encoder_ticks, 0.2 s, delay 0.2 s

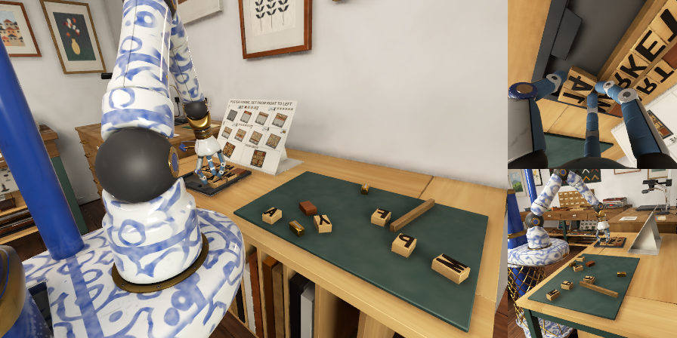R joints -50 33 -2 108 -8 31 46, 397 342 44, 16 4 -99, 97 15 17, 35, tips 0 -50 147, 12 7 149, -11 7 149. Torso joints 498. Base. Camera -40 -371 372, 62 70 -36, 73 -68 -7
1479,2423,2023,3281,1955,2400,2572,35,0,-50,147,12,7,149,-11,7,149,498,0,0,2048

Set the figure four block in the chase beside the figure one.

1480,2424,2018,3283,1950,2394,2572,20,0,-45,147,11,3,148,-10,3,148,498,0,0,2048
